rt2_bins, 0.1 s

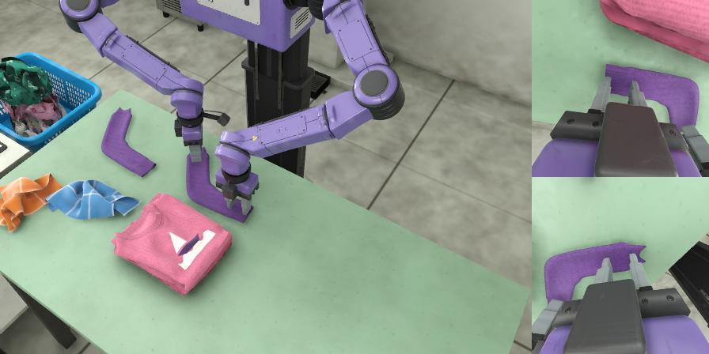R 337 18 831, 0 0 -100, -78 -62 0, 33. L 421 223 826, 0 0 -100, 10 -100 0, 34. Base. Camera 1020 705 1835, -54 -36 -76, -55 84 0

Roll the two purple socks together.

0 128 128 126 128 128 128 164 128 128 127 128 128 128 163 128 128 128
